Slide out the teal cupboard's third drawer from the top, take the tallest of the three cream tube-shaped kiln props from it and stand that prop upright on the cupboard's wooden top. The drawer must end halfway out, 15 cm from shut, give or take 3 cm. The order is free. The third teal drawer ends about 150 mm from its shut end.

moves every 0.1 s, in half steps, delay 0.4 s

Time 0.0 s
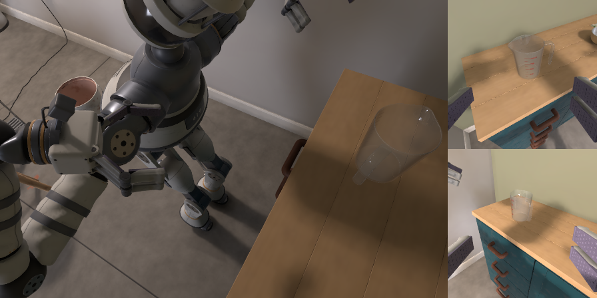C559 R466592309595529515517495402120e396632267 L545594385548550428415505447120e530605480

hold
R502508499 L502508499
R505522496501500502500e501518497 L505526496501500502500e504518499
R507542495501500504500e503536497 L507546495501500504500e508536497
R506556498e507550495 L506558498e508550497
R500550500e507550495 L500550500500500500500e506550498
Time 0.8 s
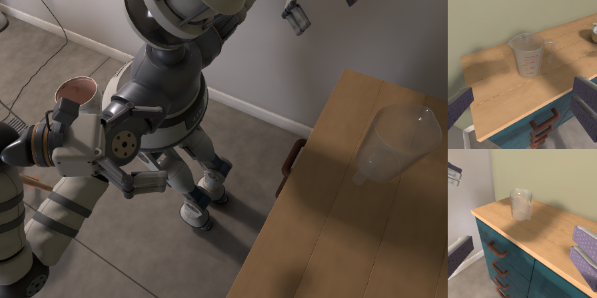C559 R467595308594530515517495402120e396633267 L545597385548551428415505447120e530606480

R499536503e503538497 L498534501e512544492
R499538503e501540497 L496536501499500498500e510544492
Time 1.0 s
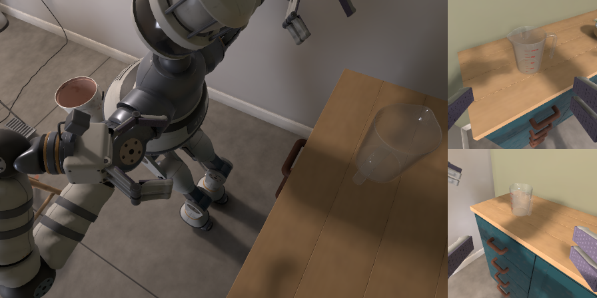C559 R468601308594531515517496402120e397638266 L546603384547551428415504447120e531611480

R497540503499500498500e501542497 L496538501e511548494
R496532501e499536498 L497530503499500498500e511544490
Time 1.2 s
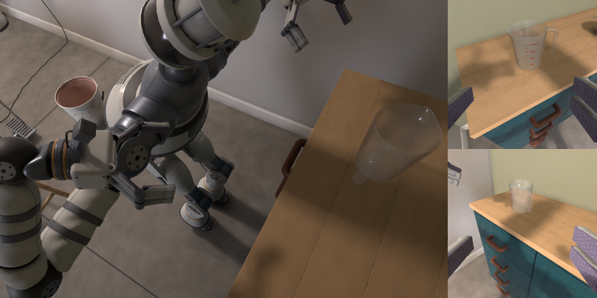C559 R467605308594530515517496402120e397643266 L546607385547551428415505447120e532616479

R496518501499500498500e499522498 L497516503e509528490
Re498506501 L496502501499500498500
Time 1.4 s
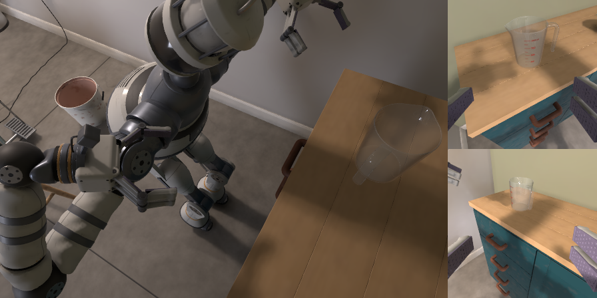C559 R467608308594530515517496402120e398646266 L546610385547551428415505447120e533620479

R499500503
hold
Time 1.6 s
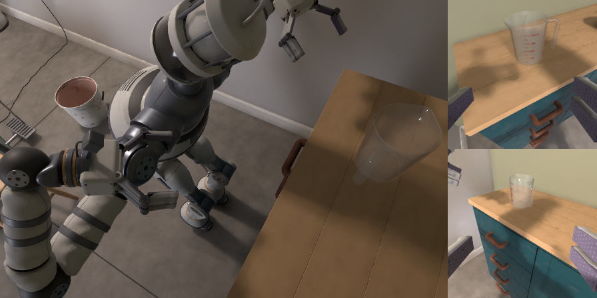C559 R467613309594530515517495402120e398650266 L545615385548550428415505447120e534625478

R500502500 L502504499
hold
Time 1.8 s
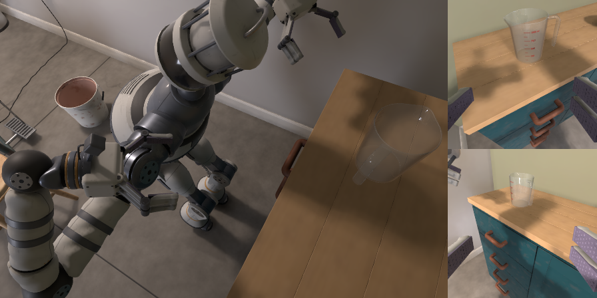C559 R467614309595529514517495402120e398653265 L545616385548550428415505447120e535628477

R492502503498498501500 L500506500501502502500
R468504511497494503500 L499518504503506508500
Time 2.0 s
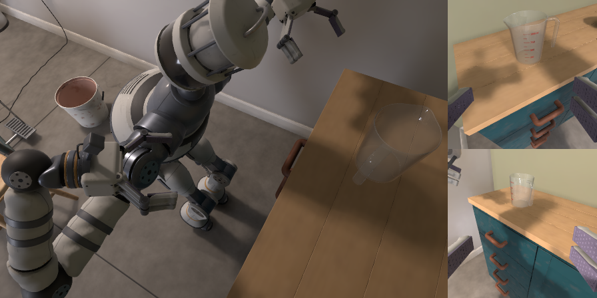C559 R466614309595529515517495402120e397653266 L544615385549549428415506447120e535628477

R438508524494490508500 L499532509505510513500e503530508
R411512536489486512500 L498548513507514519500e497542516
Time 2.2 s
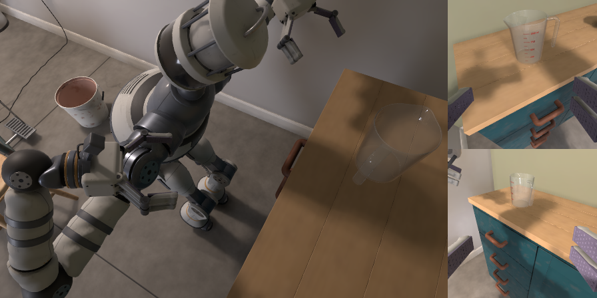C559 R466614309595529515517495402120e397653266 L545615385548550428415506447120e535628477

R393514544488482515500 L496560514508518523500e491548522
R383516548488480513500 L493566517506520523500
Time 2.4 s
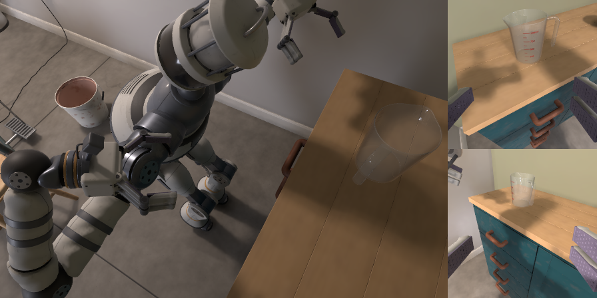C559 R465614309594530515518494402120e397653266 L545616385548550428415505448120e535628477

R383520548488478513500 L491568518509520525500
R383526548487478511500 L492572520509520525500
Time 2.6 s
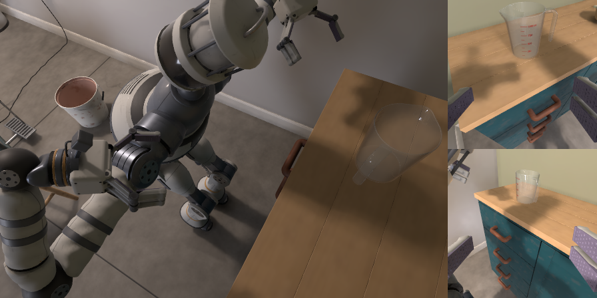C559 R459615312593532518521493402120e397653266 L544619386542554427413502451120e535631478

R385532547488478508500 L493576517509520525500
R387540546487478507500 L494582519509518525500
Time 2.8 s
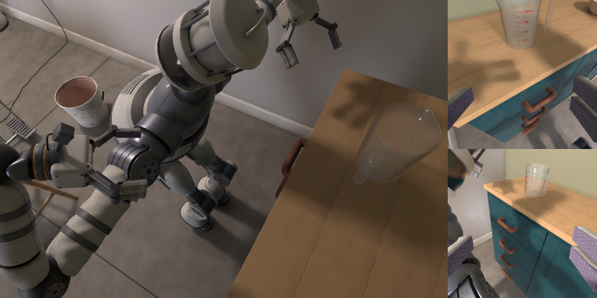C559 R448616316590537522527490404120e397652266 L544625388533558426410496457120e534635480

R391548547489478504500 L493586517508518523500
R399562544488478502500 L496590514505518521500
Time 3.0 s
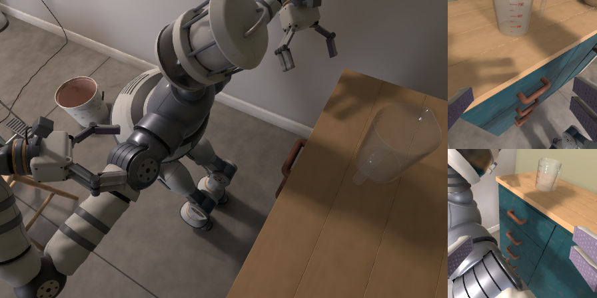C559 R437618321588540526534487407120e396650266 L543632389523562425408490463120e531640483

R410580540488478502500 L499592509505518520500
R428598536488480502500 L502592506504516518500
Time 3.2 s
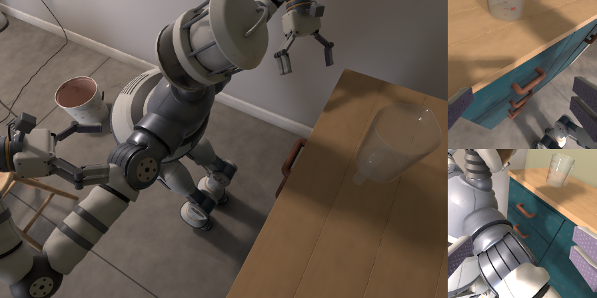C559 R426621325585543530540484410120e395648267 L543639391513565425406483469120e528643486

R449608529490482501500 L503592501503514514500
R470618523489482500500 L504592499501512510500
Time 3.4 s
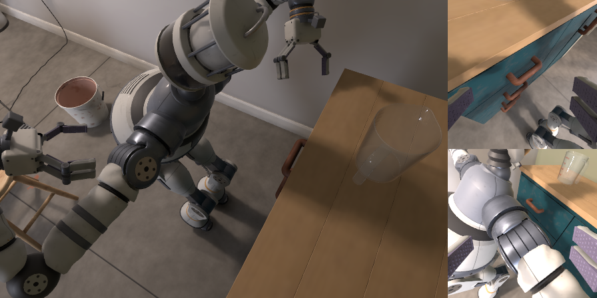C559 R415626329583544534546481413120e394647268 L542648393504568426406477474120e525646488

R489624517489484500500 L504592499502512506500
R510628511489486498500 L505592496501510504500
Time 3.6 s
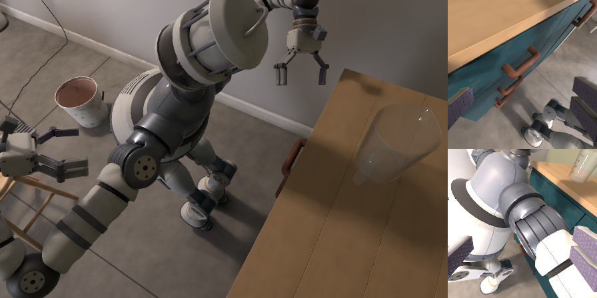C559 R407634333581545538551477417120e393647268 L542657393494568427406471480120e522649490

R524626507490490497500 L502592495499508503500
R536620504490490497500 L500592494498506501500
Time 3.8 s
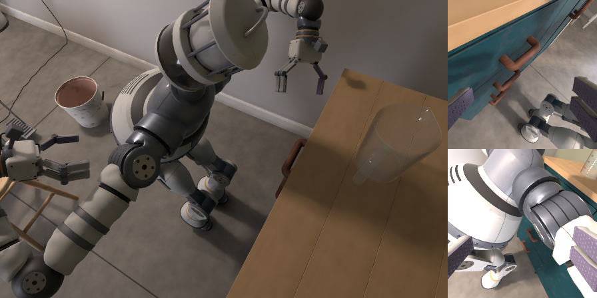C559 R403644336579546540555474421120e394650267 L542666393488568428407467484120e520650490

R542618504492492496500 L498592494499504496500
R550614504492494496500 L495590493498502494500
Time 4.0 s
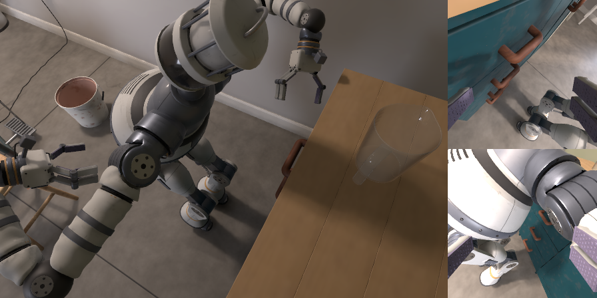C559 R402657337578546542558471424120e397655266 L543675393483568429407465488120e519651491

R554614502492494496500 L494590494497502492500
R559610505490494497500 L490590495497500492500
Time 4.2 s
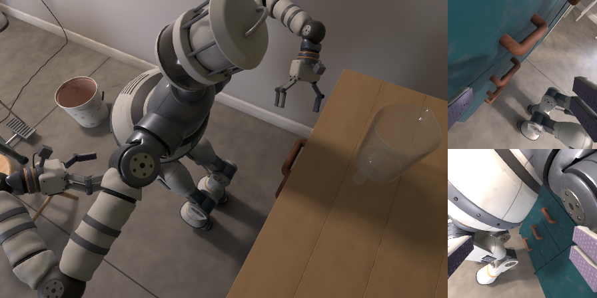C559 R405669338578545543560467427120e401660264 L543684392480567428407464491120e519651491

R563606505490494497500e551522495 L486590496497498491500
R568602506490496495500e547522496 L482590498496496489500
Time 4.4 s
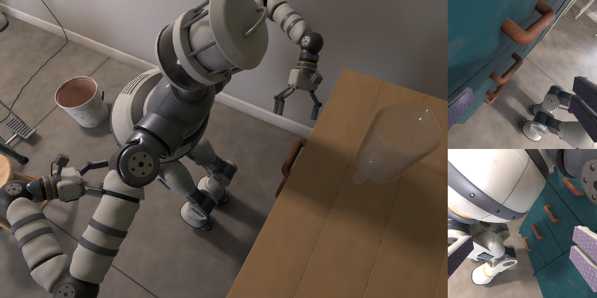C559 R409680338578545544561464429120e407665263 L543693392480567428407465493120e519651491

R572600506492496496500e544518497 L478588499497496486500
R577596507490496497500e538514499 L475586502497496484500
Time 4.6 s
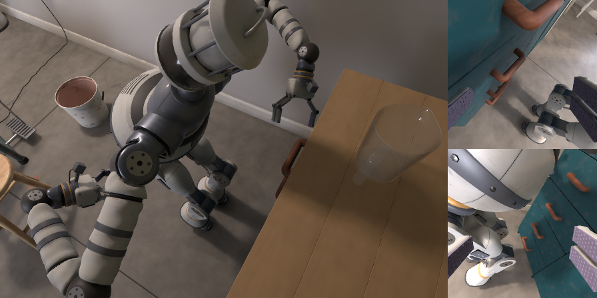C559 R415691339578544545562462431120e412668262 L542701391481566428406466494120e520652490

R581594507489496498500 L470584506496494482500
R584590511489496498500 L468584511493492481500
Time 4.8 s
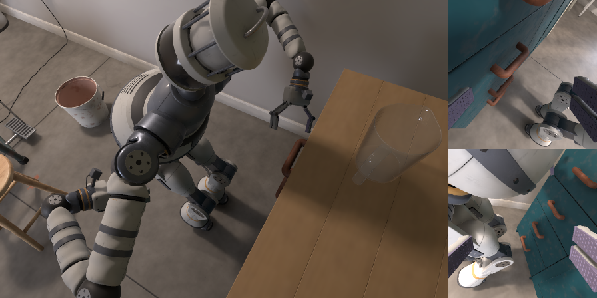C559 R421701339578544545562459433120e417670261 L540710391483566426405469494120e520652490

R582584511489496500460e536522504 L467578516496492482500
R567564508492496501460e536522506 L472560516497494484500
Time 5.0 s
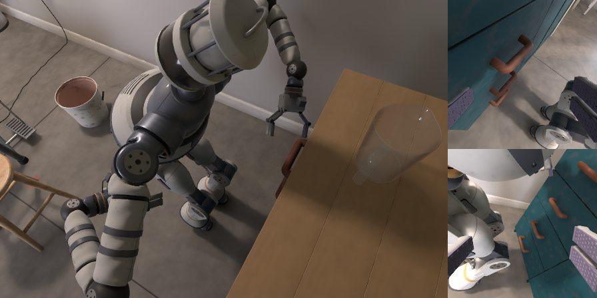C559 R429711340578543545561456435120e422672261 L538719390487565426404473493120e521652490

R551548507492498503460 L473542514494498489500
R542538506492498503500 L476532515495498491500
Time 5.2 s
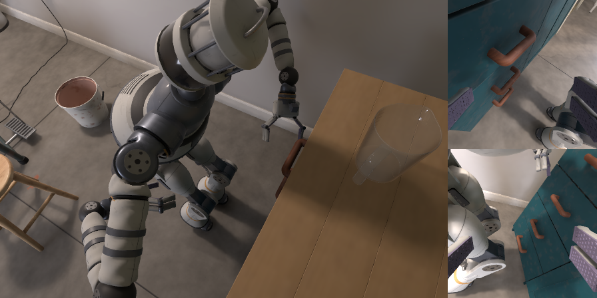C559 R437720341579543544561452437120e425674261 L535727391492565424403479492120e523653489

R544538506492498501460 L478534516495498491500
R560550508489498500460 L473546526493496487500
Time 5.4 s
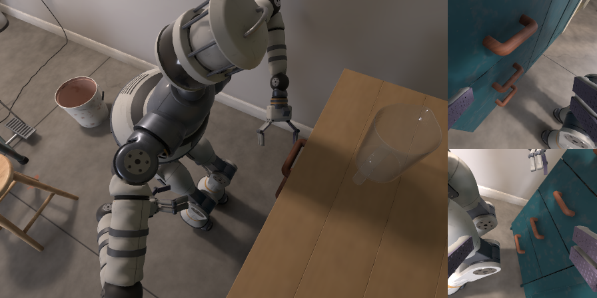C559 R445728342579544544562450439120e428676262 L532735392498564423402484490120e525653488

R581564512489498500500 L461554535493496486500
R597572517487500500500 L458550538491496486500
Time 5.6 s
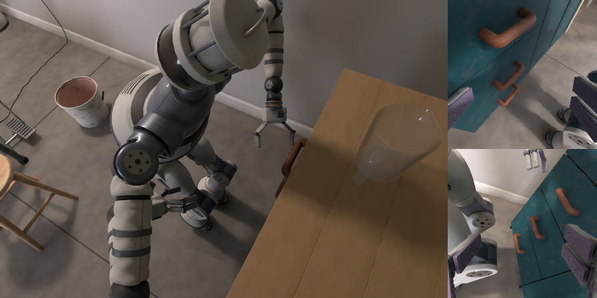C559 R450732343578545544562449440093e431678262 L529738393501562421401488489120e527654486

R602572517485500501500 L466540531492498488500
R602570517484500502500 L481522517
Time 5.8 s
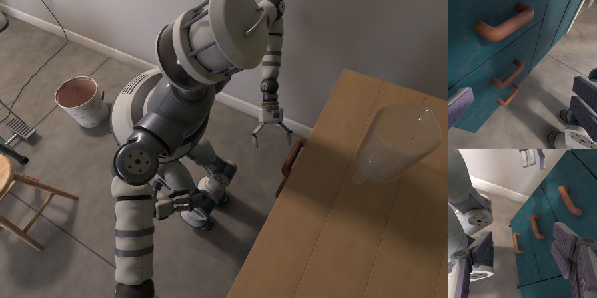C559 R453735343578546543563448442080e434679263 L528741395503561421401490489120e528655485

R603570516484500503500 L492510507499500496500
R605570516482502504500
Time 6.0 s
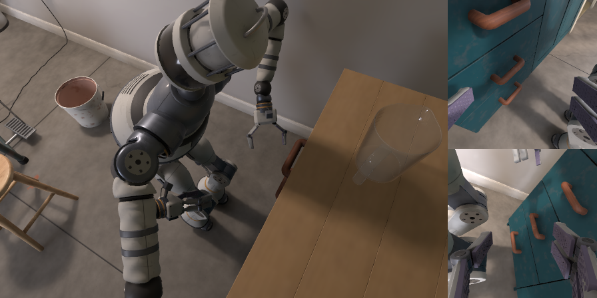C559 R463743345578547542563445444077e438682265 L523747399508558419401495487120e532657483

R605568516482502504500
R605566514482502502500
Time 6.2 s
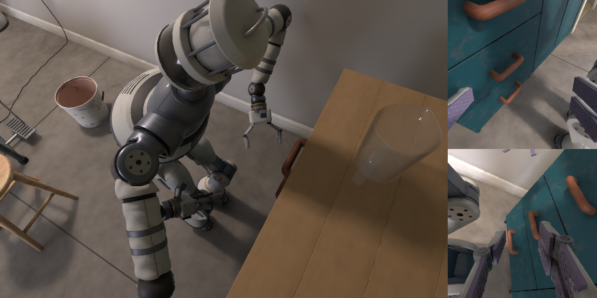C559 R473749347578549540563443447041e444686268 L520750402511555417401499487120e535661480

R604568512482502502500
R605568510480502505500
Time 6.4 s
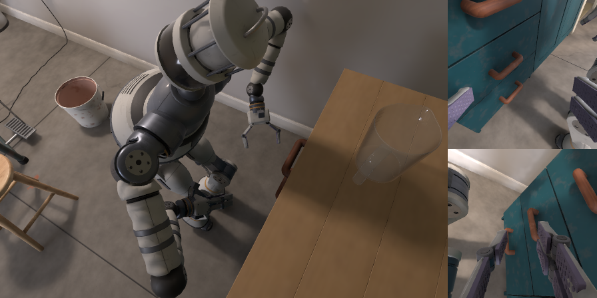C559 R480754348578550538563441449041e451689271 L520751402511555417401500487120e535662479

R605566510480504505500
R606562505480504505500
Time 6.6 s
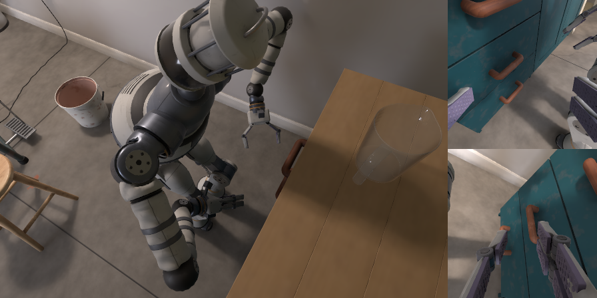C559 R493763350577554534563439453041e457692276 L520751402511555417401500487120e535662479

R599560505482504504500
R587556505487502505500
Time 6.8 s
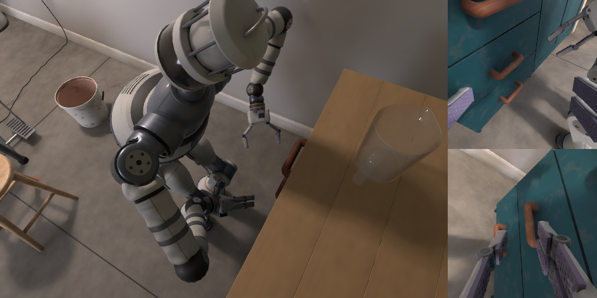C559 R503769351578556530563436456041e463694281 L520751402511555417401500487120e535662479

R574554512
R555546512
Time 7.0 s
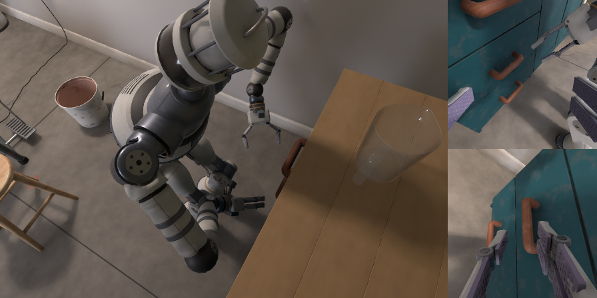C559 R514776352577558526563434459041e469695286 L520751402511555417401500487120e535662479

R541536509
R527526505
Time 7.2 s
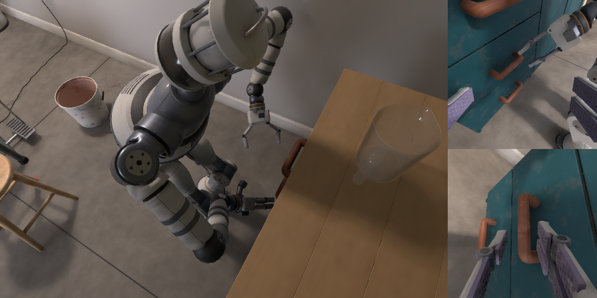C559 R523781353577560522564433461041e474697293 L520751402511555417401500487120e535662479

R520518503
R510510503
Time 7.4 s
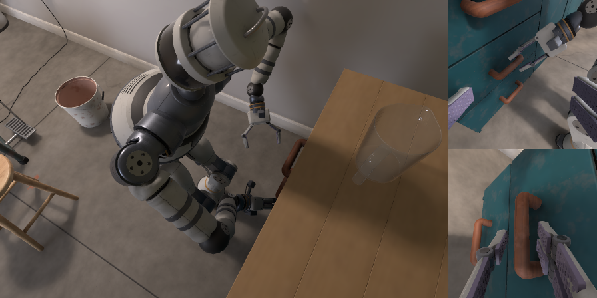C559 R529785354576561521564433462041e477699299 L520751402511555417401500487120e535662479

hold
R501502497
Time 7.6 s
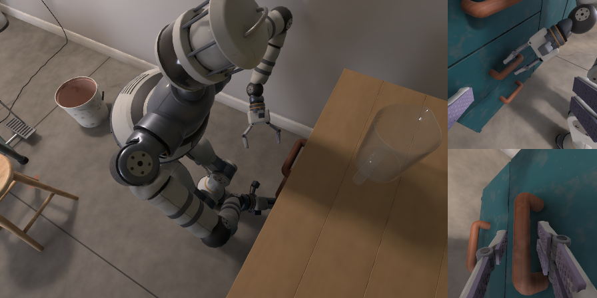C559 R534789355576561520564433462041e477700303 L520751402511555417401500487120e535662479

R501502497500500500460
hold
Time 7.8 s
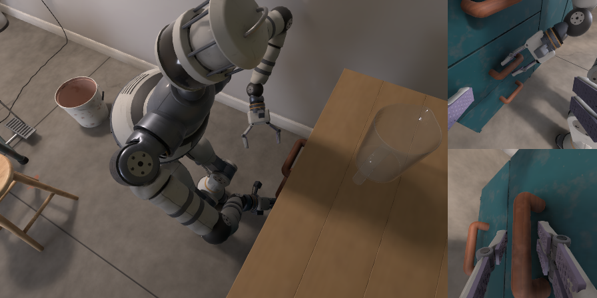C559 R536791356576562521564433463041e478701305 L520751402511555417401500487120e535662479

hold
hold
hold
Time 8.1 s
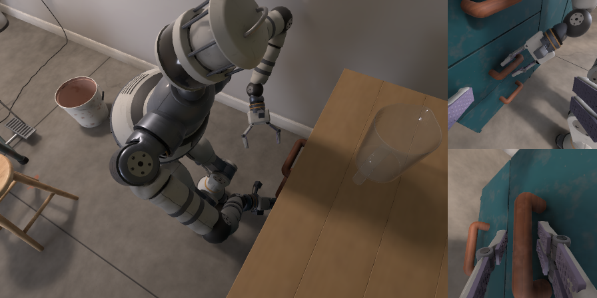C559 R536791356576562520564433463041e478702306 L520751402511555417401500487120e535662479

hold
hold
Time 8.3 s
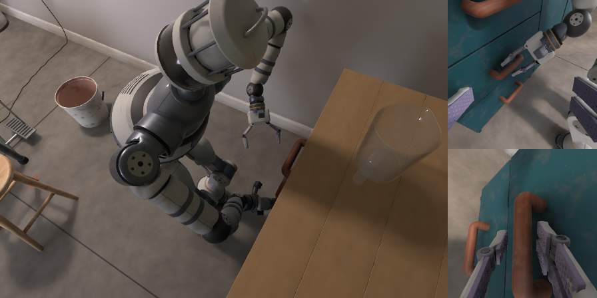C559 R536791355576562520564433463033e478702306 L520751402511555417401500487120e535662479

hold
R489500506501500502500
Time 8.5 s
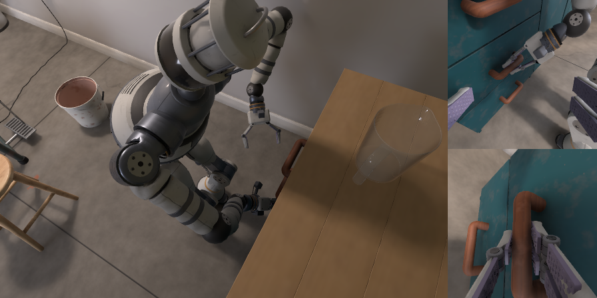C559 R536791355576562520564433463023e477702306 L520751402511555417401500487120e535662479

R477500514502500506500
R454500527506498511500
R430500542510498516500
R400500559514498521500
R393500563515498524500
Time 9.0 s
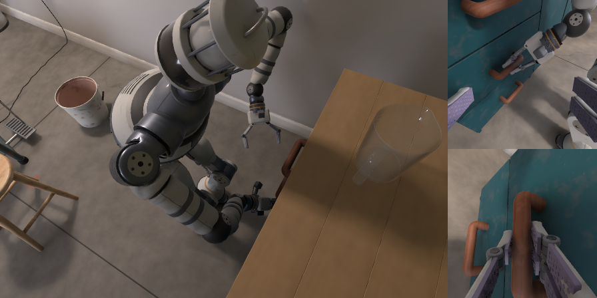C559 R536791355576561520564433462023e477702306 L520751402511555417401500487120e535662479

R400502559516498526500e485510495
R395502563516498526500e482514496
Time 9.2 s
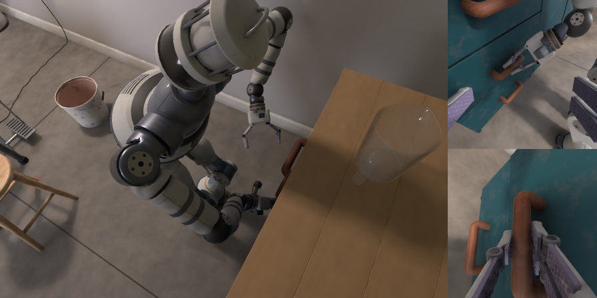C559 R535791356575563520565434462023e478701306 L520751402511555417401500487120e535662479

R393502563516498526500e479516501 Le505500496
R404502557515498524500
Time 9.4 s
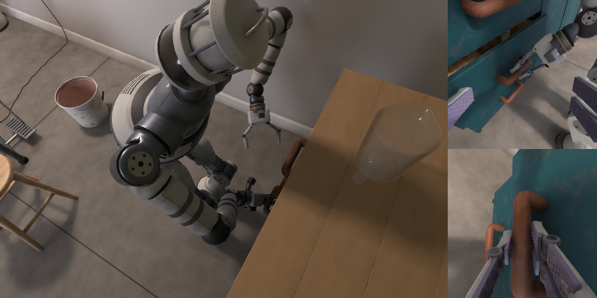C559 R528791360573565522568438460023e476702305 L520751402511555417401500487120e535662479

R423502546514498521500
R441502536510498516500
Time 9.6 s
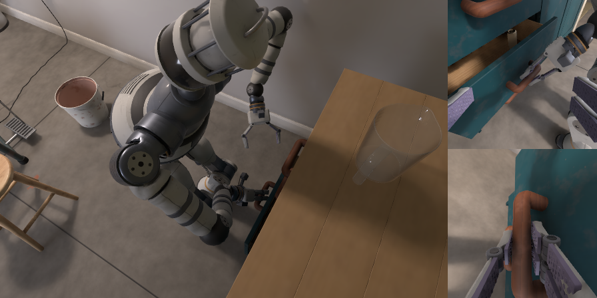C559 R516791367567570525573446457024e476703305 L520751402511555417401500487120e535662479

R467502520506498511500
R484502510
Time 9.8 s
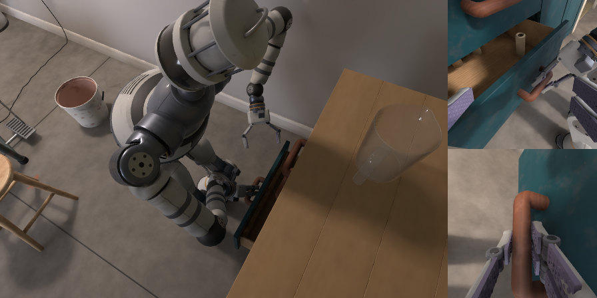C559 R509791371563573528576452455024e473705305 L520751402511555417401500487120e535662479

hold
hold
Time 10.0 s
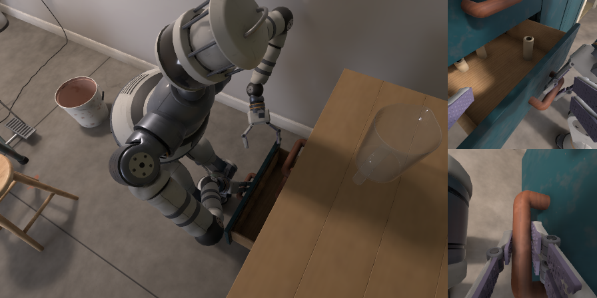C559 R498791377556576532579461453023e472706306 L520751402511555417401500487120e536662478

L507504476498504501460
L512510451496508501460
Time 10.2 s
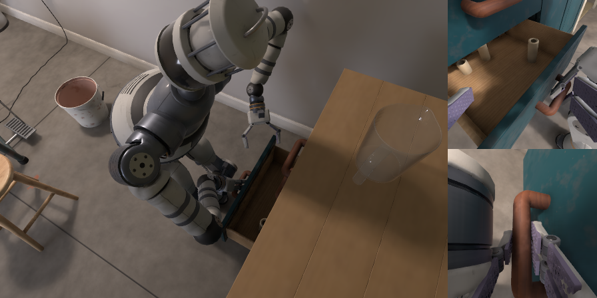C559 R494791379554577533580464453023e471707306 L520751402511555417401500487120e536662478

L521518422497512503460
L523522409497514503500
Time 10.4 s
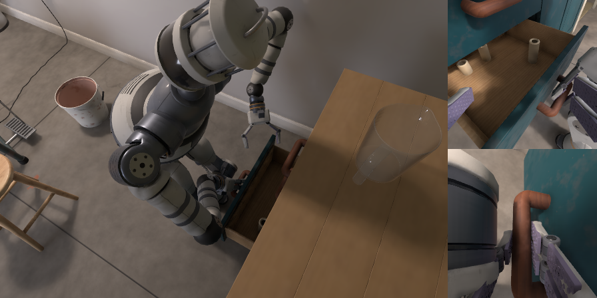C559 R494791380554577534581465453023e471707306 L520751402511555417401500487120e536662478

L523524398498514501500
L521526397498514501465
